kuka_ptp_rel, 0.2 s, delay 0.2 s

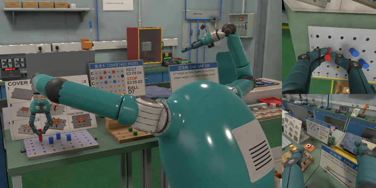R joints 31 89 70 113 96 -96 102, 405 -424 403, 88 21 -42, 28 -96 11, 126, tips 0 -75 146, 12 74 147, -12 74 147. L joints 123 67 -96 62 -75 87 -90, 640 360 68, 2 6 -100, -33 -94 -7, 6, tips 0 12 145, 12 -11 147, -12 -11 147. Torso joints 378. Base. Camera -642 956 547, 70 -67 -23, -70 -72 -1

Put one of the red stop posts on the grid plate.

L: PTP_REL {A1 -0.43, A2 -0.02, A3 0.01, A4 0.15, A5 -0.09, A6 -0.45, A7 0.09}
L: GRIP(0.0)
